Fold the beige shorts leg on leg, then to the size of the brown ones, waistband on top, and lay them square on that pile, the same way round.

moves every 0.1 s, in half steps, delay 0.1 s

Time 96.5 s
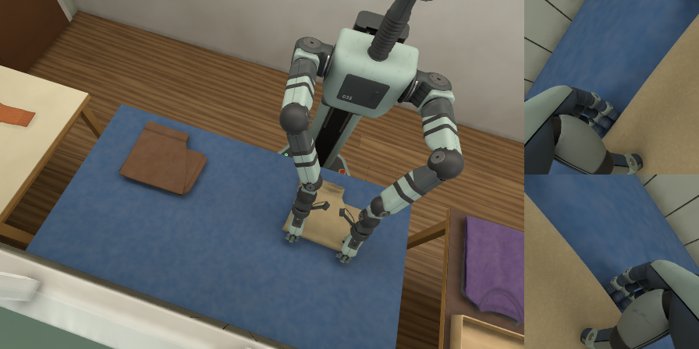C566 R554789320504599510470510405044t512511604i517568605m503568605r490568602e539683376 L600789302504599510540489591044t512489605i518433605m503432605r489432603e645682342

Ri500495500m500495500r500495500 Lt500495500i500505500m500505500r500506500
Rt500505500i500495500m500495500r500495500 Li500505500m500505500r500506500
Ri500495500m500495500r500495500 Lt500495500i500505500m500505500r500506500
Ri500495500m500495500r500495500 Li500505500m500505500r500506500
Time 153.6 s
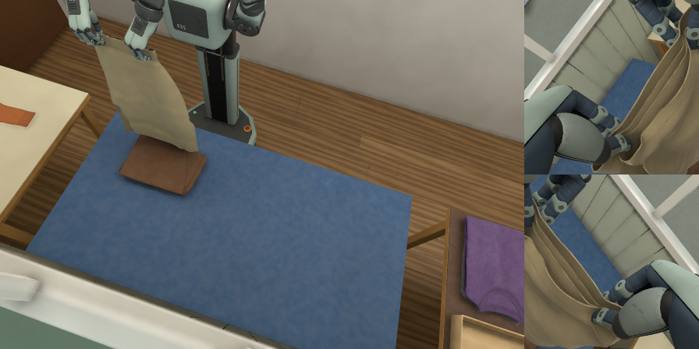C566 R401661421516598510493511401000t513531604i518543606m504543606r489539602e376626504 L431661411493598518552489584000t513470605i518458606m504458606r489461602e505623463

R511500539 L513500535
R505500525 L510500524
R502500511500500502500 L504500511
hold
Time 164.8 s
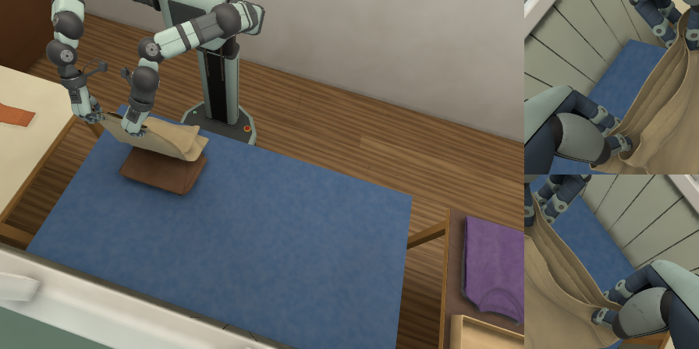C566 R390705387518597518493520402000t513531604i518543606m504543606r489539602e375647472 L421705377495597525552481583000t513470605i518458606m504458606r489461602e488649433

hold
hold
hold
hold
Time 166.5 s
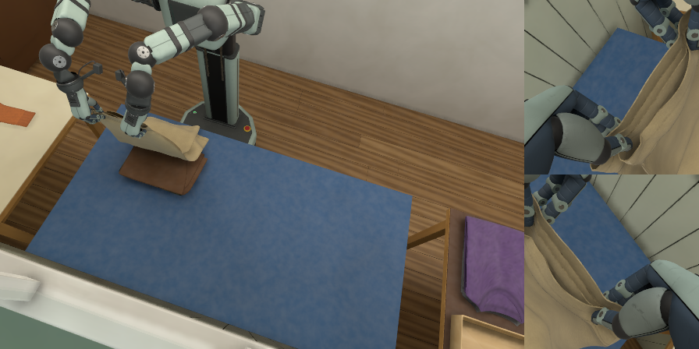C566 R390705388523592532495534406000t513531604i518543606m504543606r489539602e383650466 L421705378500592540551465579000t513470605i518458606m504458606r489461602e477653434

R503498507515500495500 L505500507515500495500
R503498507509500498500 L505500507509500496500
hold
hold
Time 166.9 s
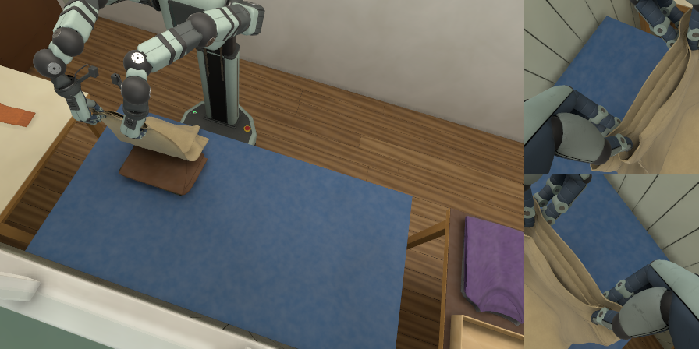C566 R391704388527587542496545411000t513531604i518543606m504543606r489539602e389655462 L421705378504587550549455575000t513470605i518458605m504458606r489461602e470659435

hold
hold
hold
hold
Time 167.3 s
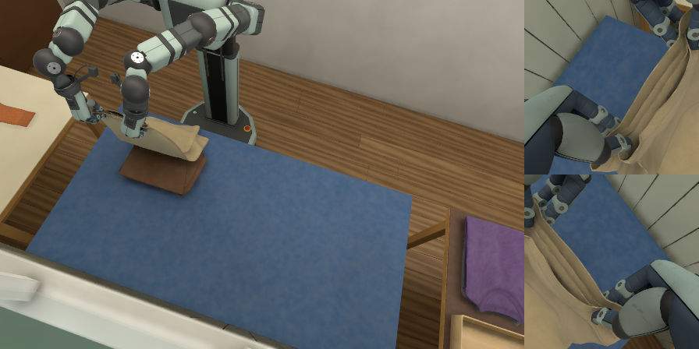C566 R391704389527587542496545411000t513531604i518543606m504543606r489539602e389655462 L421705379504587550549455575000t513470605i518458605m504458606r489461602e470659435

hold
hold
R504490511 L506490509498500502500
R505482515498500502500 L508480514
R507476518496500501500 L509474518496500501500
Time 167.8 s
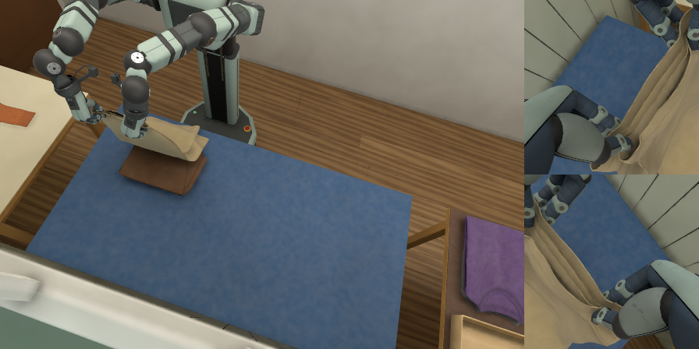C566 R391704389527587542496545411000t513531604i518543606m504543606r489539602e389654462 L421704379503587549549455575000t513470605i518458605m504458606r489461602e470658435

R508474522494500501500 L510474522494500501500
R508474522494500501500 L510472522494500501500
R508472522494500501500 L510472522496502499500
R508472522496498501500e493486513 L510472522496500499500
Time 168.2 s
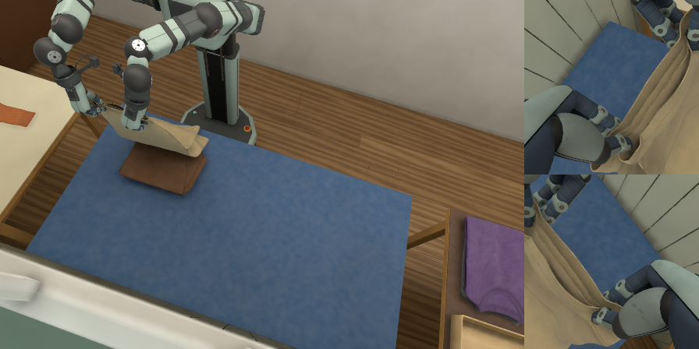C566 R392699392526589539495541409000t513531604i518543606m504543606r489539602e386648467 L422699382503589546549459577000t513470605i518458605m504458606r489461602e474651437

R508470524496500501500e491486515 L510470522494500501500
R508470524494500501500 L511468525494500501500
R509468526494500501500 L513466525494500501500
R510468531494500501500 L513468529494500501500
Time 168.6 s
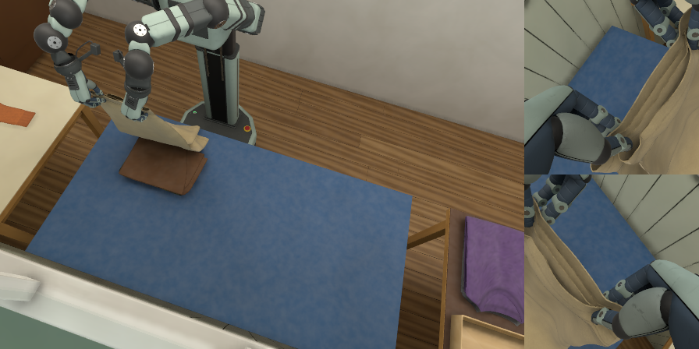C566 R394693396525590535495537407000t513531604i518543606m504543606r489539602e383643472 L424693386502591542550462578000t513470605i518458605m504458606r489461602e479645440

R510468531494500501500 L513468529494500501500
R510468531494500501500 L513466529492500500500e520482510
R510468531494500501500 L513466529492500500500e520484512
R510468533494500501500 L512466531494500501500
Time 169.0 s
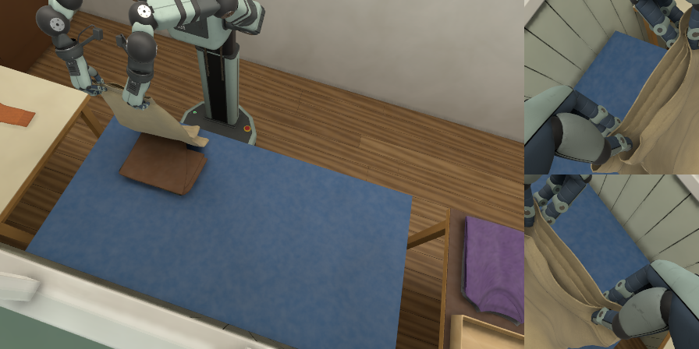C566 R396686401525592530495532406000t513531604i518543606m504543606r489539602e379639479 L426686391502593538550467580000t513470605i518458606m504458606r489461602e486639442

R512468533492500500500 L514466533494500501500
R512468533492500500500 L514466533494502501500
R512468535494500501500 L514466533494500501500
R512468533494500501500 L514468533494500501500
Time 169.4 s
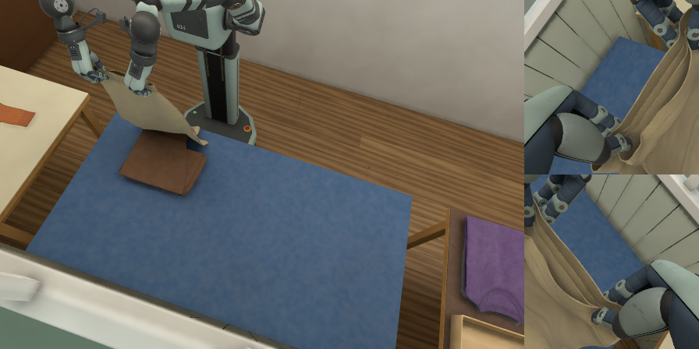C566 R398680407524594525495527404000t513531604i518543606m504543606r489539602e375635486 L428679397501594533551471581000t513470605i518458606m504458606r489461602e492634446

R512470533494500501500 L514468531494500501500
R512470533494500501500 L514468531494500501500
R512472531496500501500 L514470531494500499500
R510472531496500501500 L514472531496500499500
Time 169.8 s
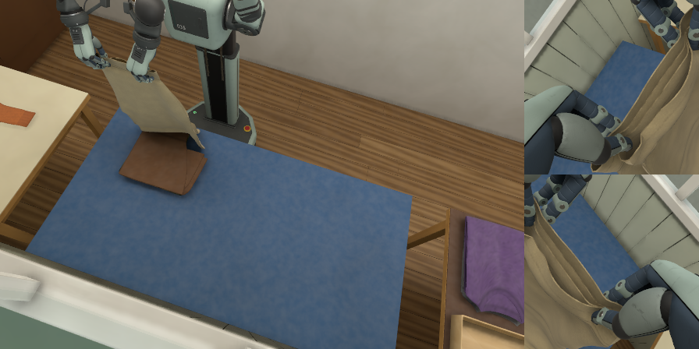C566 R401674414524595521495522403000t513531604i518543606m504543606r489539602e373632493 L431673403500596528551476583000t513470605i518458606m504458606r489461602e497630450

R510474531496500501500 L513472529496500501500
R510476531496500499500 L513474529496500501500
R510476531496500499500 L513476529496500499500
R509478528 L513478529496502499500
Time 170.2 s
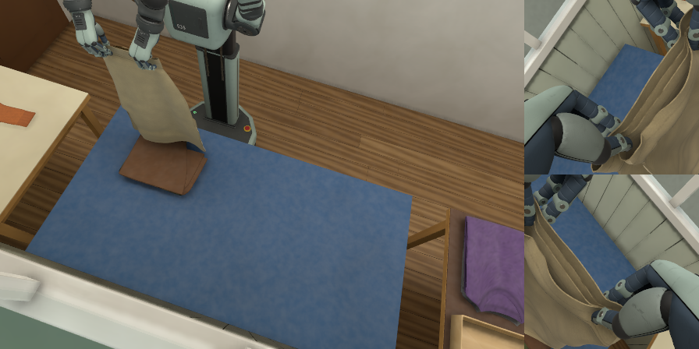C566 R403668419523596517494519402000t513532604i518543606m504543606r489539602e372630498 L433667409500597525551479584000t513470605i518458606m504458606r489461602e501627455

R509480528498500502500 L511480527
R509484526 L511482527
R507484526 L511484525500500500500
R508486524498500500500 L511486525
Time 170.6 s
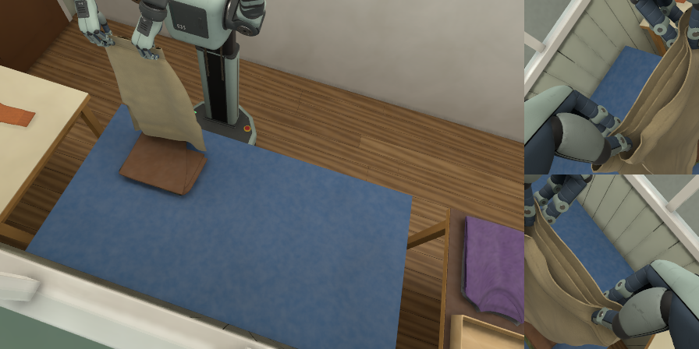C566 R405664425523596515494517402000t513532604i518543606m504543606r489539602e371628503 L435663415500597523551480583000t513470605i518458606m504458606r489461602e504625458

R506488522 L510488522498500500500
R503492515 L506492513
hold
hold
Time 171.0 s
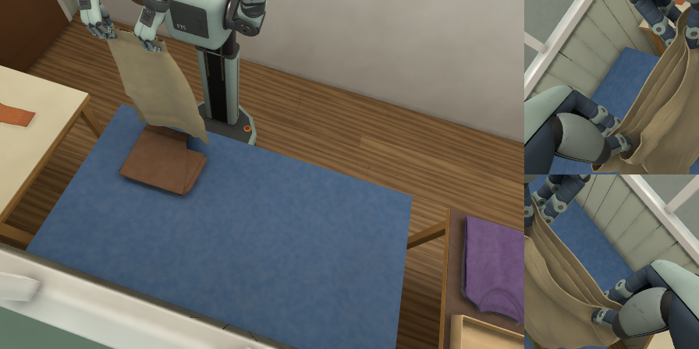C566 R406662429523596514494516401000t513532604i518543606m504543606r489539602e371628506 L437661419500598522551481584000t513470605i518458606m504458606r489461602e506624461

hold
Ri496473484
L504498503
hold
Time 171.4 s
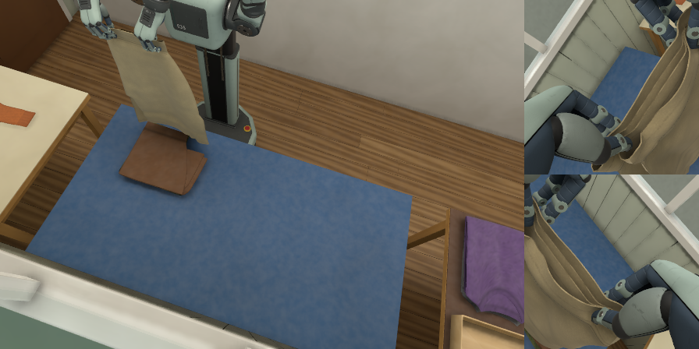C566 R406662428523596514494516401000t513532604i518543606m504543606r489539602e371628506 L437661418500598522551481584000t513470605i518458606m504458606r489461602e506624461

hold
hold
hold
hold
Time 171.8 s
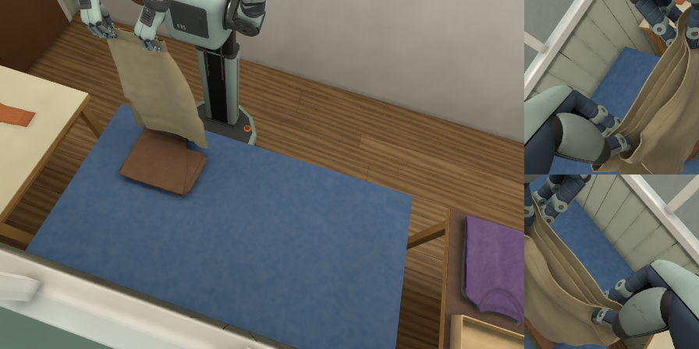C566 R406662429523596514494516401000t513532604i518543606m504543606r489539602e371628506 L437661419500598522551481584000t513470605i518458606m504458606r489461602e506624461

hold
hold
hold
hold
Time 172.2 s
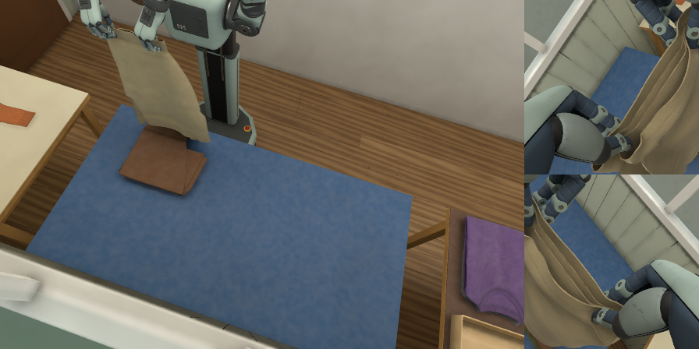C566 R406662429523596514494516401000t513532604i518543606m504543606r489539602e371628506 L437661419500598522551481584000t513470605i518458606m504458606r489461602e506624461

hold
hold
hold
hold
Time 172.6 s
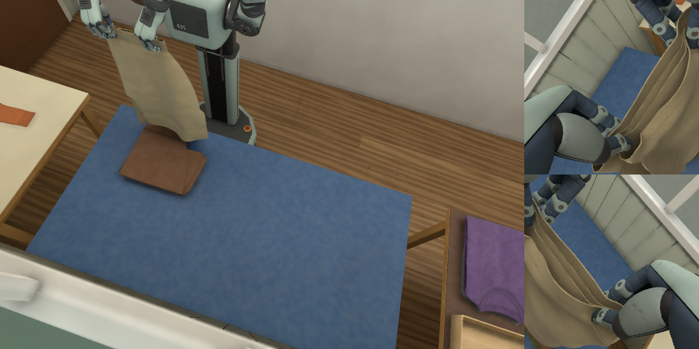C566 R406662429523596514494516401000t513532604i518543606m504543606r489539602e371628506 L437661419500598522551481584000t513470605i518458606m504458606r489461602e506624461

hold
hold
hold
hold
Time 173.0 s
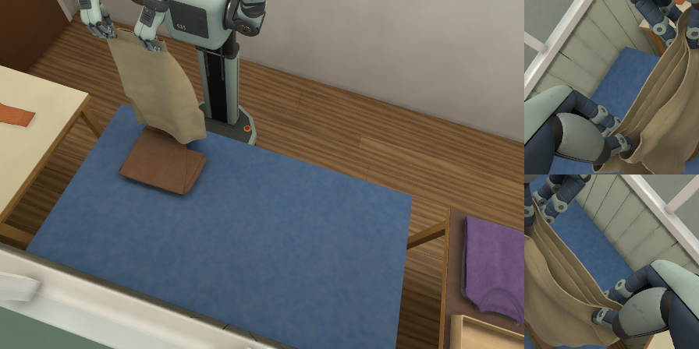C566 R406662429523596514494516401000t513532604i518543606m504543606r489539602e371628506 L437661419500598522551481584000t513470605i518458606m504458606r489461602e506624461

hold
hold
hold
hold
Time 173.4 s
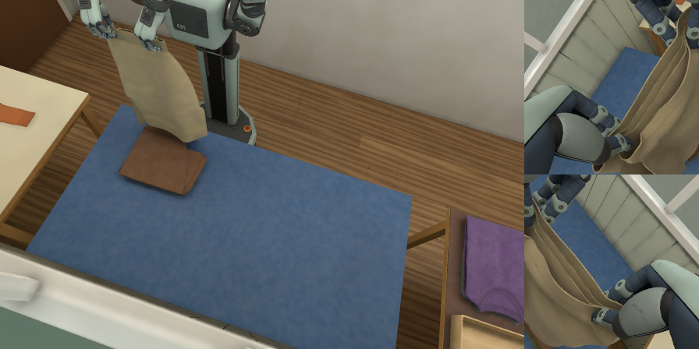C566 R406662429523596514494516401000t513532604i518543606m504543606r489539602e371628506 L437661419500598522551481584000t513470605i518458606m504458606r489461602e506624461

hold
hold
hold
hold
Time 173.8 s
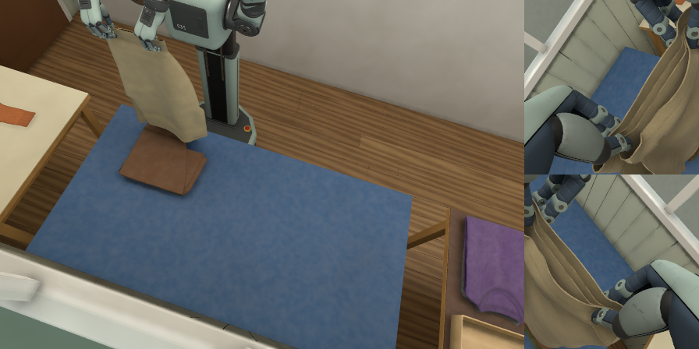C566 R406662429523596514494516401000t513532604i518543606m504543606r489539602e371628506 L437661419500598522551481584000t513470605i518458606m504458606r489461602e506624461

hold
hold
hold
hold
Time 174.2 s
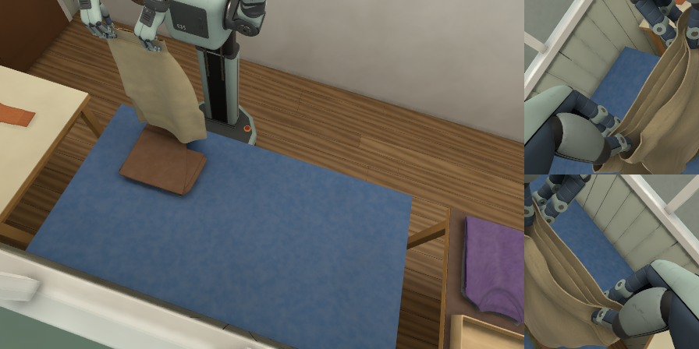C566 R406662429523596514494516401000t513532604i518543606m504543606r489539602e371628506 L437661419500598522551481584000t513470605i518458606m504458606r489461602e506624461

hold
hold
hold
hold
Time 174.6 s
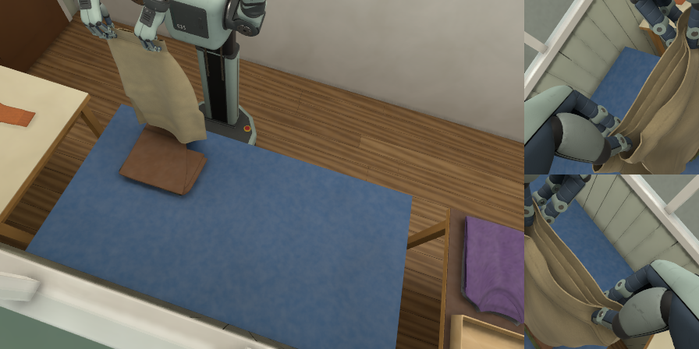C566 R406662429523596514494516401000t513532604i518543606m504543606r489539602e371628506 L437661419500598522551481584000t513470605i518458606m504458606r489461602e506624461

hold
hold
hold
hold
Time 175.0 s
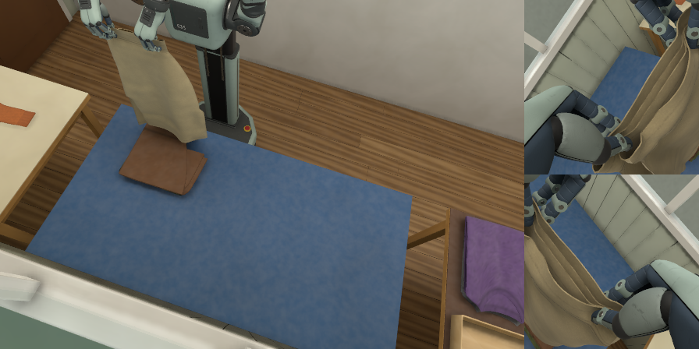C566 R406662429523596514494516401000t513532604i518543606m504543606r489539602e371628506 L437661419500598522551481584000t513470605i518458606m504458606r489461602e506624461

hold
hold
hold
hold
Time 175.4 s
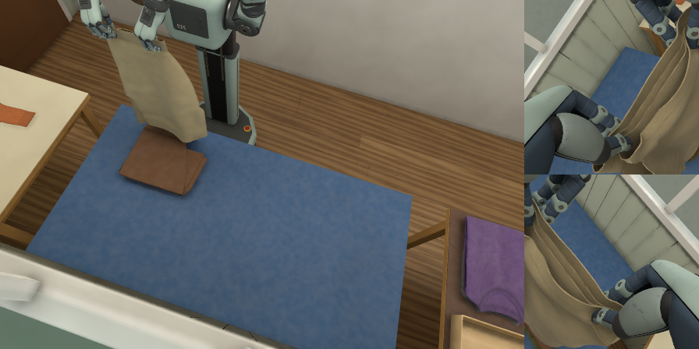C566 R406662429523596514494516401000t513532604i518543606m504543606r489539602e371628506 L437661419500598522551481584000t513470605i518458606m504458606r489461602e506624461

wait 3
R500508498 L502508498
R499516496 L501516494
R496520491 L498518489
R494518487 L498518487
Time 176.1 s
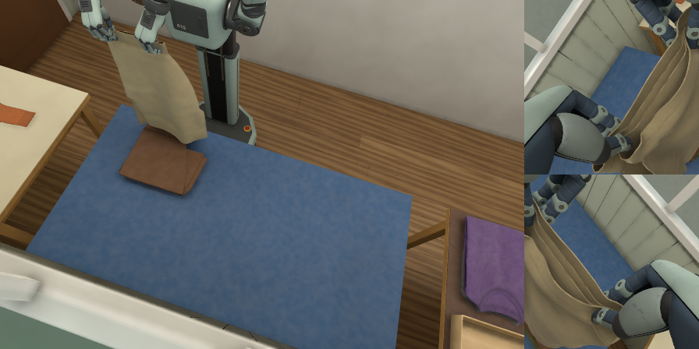C566 R406664428523596514494516401000t513532604i518543606m504543606r489539602e370628506 L436663418500598522552481584000t513470605i518458606m504458606r489461602e507625460

R495516485 L497518485
R495516485 L497516483
R494514480 L496514479
R492512476 L495512475
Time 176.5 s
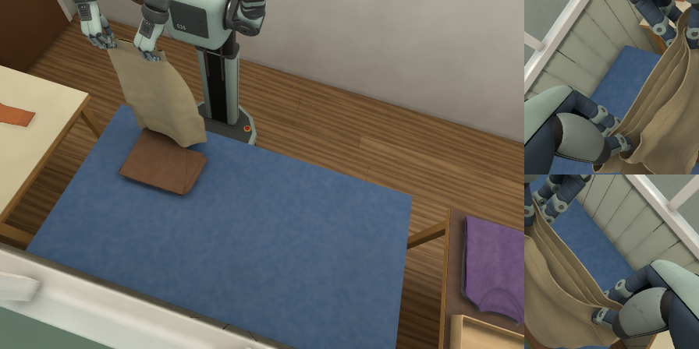C566 R405668424523596515494516402000t513532604i518543606m504543606r489539602e369630503 L435666414500598522551481584000t513470605i518458606m504458606r489461602e506626457

R491510472 L493510472
R490510469 L492510470
R490508469502500500500 L492508468502500500500
R490506469 L492508468
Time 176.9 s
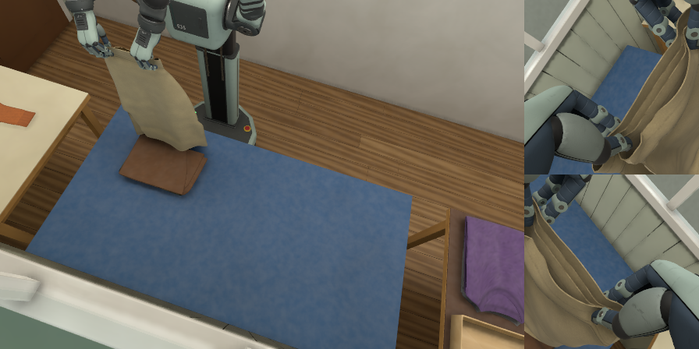C566 R403670418523596515494516402000t513532604i518543606m504543606r489539602e370631499 L433669408500598522551481584000t513470605i518458606m504458606r489461602e503627454

R490506467 L492506468
R490506467 L492506466502500498500
R490508467502500498500 L492506466
R490508467 L490508466
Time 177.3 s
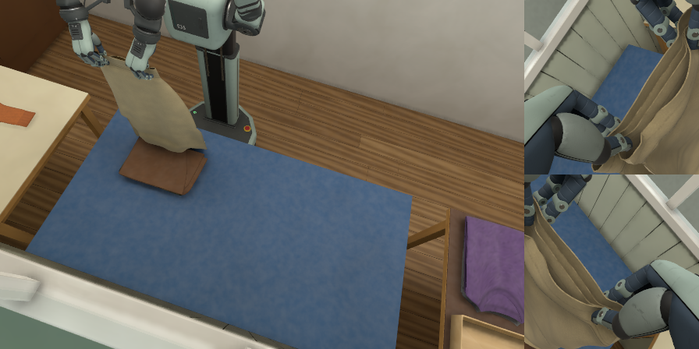C566 R401672411523596516494517402000t513531604i518543606m504543606r489539602e373631494 L431670401500597524551479583000t513470605i518458606m504458606r489461602e497629452

R488510465502500498500 L490510466502500498500
R488508465502500500500 L491510464
R490510466504500501500 L491512464502500500500
R490510466 L492512466502498500500
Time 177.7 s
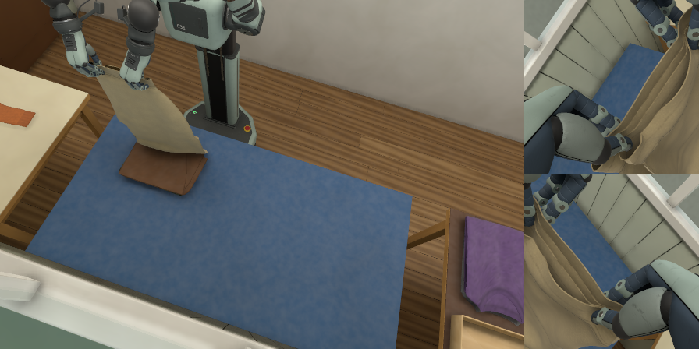C566 R398674403524596518494520402000t513531604i518543606m504543606r489539602e377633488 L428672393501597525551478583000t513470605i518458606m504458606r489461602e489632450

R492512468502498498500 L492512468502500498500
R492514470502498498500 L492514470504500499500
R489518471504500499500 L492518470504500499500
R491518472504500499500 L493520472504500499500
